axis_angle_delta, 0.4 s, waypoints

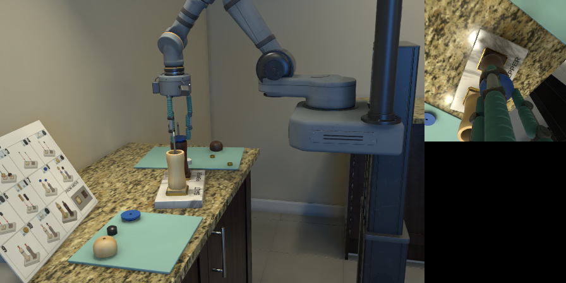R 532 -16 170, 0 1 -100, -13 -99 -1, 50. Base. Camera 35 1196 512, 29 -92 -27, -96 -29 -4

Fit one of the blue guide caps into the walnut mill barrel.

position: 0.0 0.1 -0.6; rotation: -0.01 0.03 -1.00 11.2; gripper: 4.1
base: 0.0 0.0 0.0
